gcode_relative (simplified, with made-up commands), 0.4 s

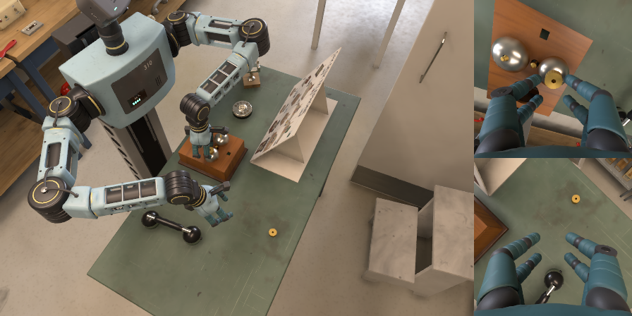R 546 -136 1004, 24 35 -91, 83 -56 0, 36, tips 19 -26 131, 19 26 131, -19 26 131, -19 -27 131. L 348 5 975, -1 0 -100, 55 -83 0, 33, tips 19 24 131, 19 -25 131, -19 -24 131, -19 24 131. Base. Camera 877 -399 1953, -36 39 -85, 78 62 -5

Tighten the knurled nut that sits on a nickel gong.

T1 G91 G1 X0.0 Y-0.3 Z0.0 A0.0 B0.0 C0.0 S36.3
T2 G91 G1 X14.5 Y-4.3 Z0.7 A0.1 B-0.1 C49.8 S32.4
